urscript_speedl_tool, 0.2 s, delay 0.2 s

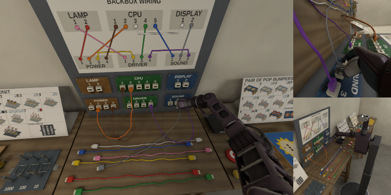R 204 558 516, -12 74 66, -99 0 -17, 6, tips 13 26 104, 15 52 106, 5 38 52, -9 36 47, -18 35 43. Base. Head -4 43. Camera 1526, 0 68 73, 100 0 0

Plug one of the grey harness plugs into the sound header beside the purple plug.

speedl(in_tool([0.002, -0.001, 0.012, -0.03, -0.30, -0.04]), a=5)
rq_move(255)
set_thumb([0.009, 0.055, -0.045])
set_index([0.012, -0.046, -0.046])
set_middle([0.000, 0.000, 0.000])
set_ring([0.000, 0.000, 0.000])
set_little([0.000, 0.000, 0.000])
set_base([0.000, 0.000, 0.00])
set_head([0.00, 0.00])
